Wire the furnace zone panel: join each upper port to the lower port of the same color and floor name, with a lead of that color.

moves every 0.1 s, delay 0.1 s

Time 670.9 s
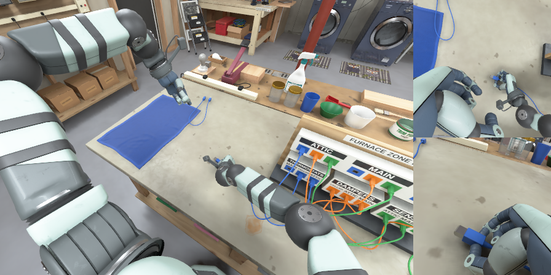C547 R512666363460582541571500570005t515526590i515549592m505537554r492536548e553596276 L486580361558556441499428431019t514483590i514438591m505464563r491466555e423528310 E533548

R501493499e501499500
R500494499e500499500
R500493498500499500500
R500493498
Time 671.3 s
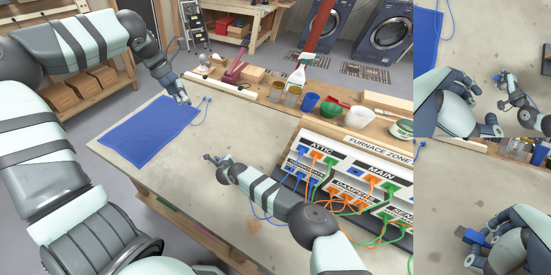C547 R512663363460582541571500570005t515526590i515549592m505538553r492536548e554595276 L486581361558556441499428431019t514483590i514438591m505464563r491466555e423528310 E533548

R501493498
R500495498
R500497498
hold
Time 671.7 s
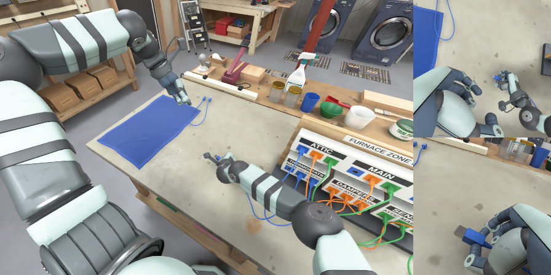C547 R512661363460582540571500571005t515526590i515549592m505538553r492536548e555594276 L486581361558556441499428431019t514483590i514438591m505464563r491466555e423528310 E533548

hold
hold
R502496496500501500500t500507497i501493496
R503491493500502500500t501508497i502492496
R506484488500503500500
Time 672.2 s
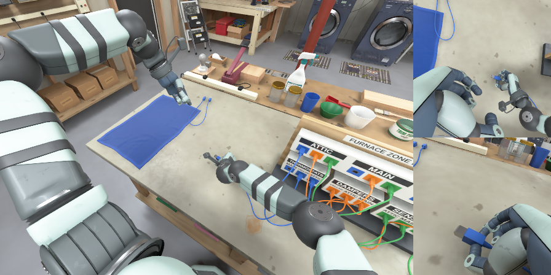C547 R512660363460582540571500570005t515526590i515549592m505538553r492536548e556593276 L486581361558556441499428431019t514483590i514438591m505464563r491466555e423528310 E533548

R508478484500504500500r500500499
R510473480499505500500m500500499
R512470476499506500500t501510496i501490495
R515471473499508500500t501512494i501488493
